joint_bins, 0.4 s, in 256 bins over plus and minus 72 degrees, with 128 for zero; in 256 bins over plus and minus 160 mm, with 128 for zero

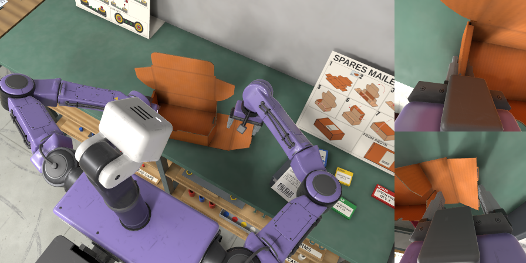R joints 84 22 91 80 -58 -99 71, 541 -30 61, -4 14 -99, 29 -94 -15, 81. L joints 111 74 48 133 -108 -80 109, 447 300 23, 43 16 -89, 30 -95 -2, 13. Torso joints 673. Base. Camera -56 -247 1131, 41 28 -87, 52 -85 -3

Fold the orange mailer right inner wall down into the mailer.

130 128 131 128 134 130 127 217 128 128 128 128 128 128 128 16 128 128 128 128
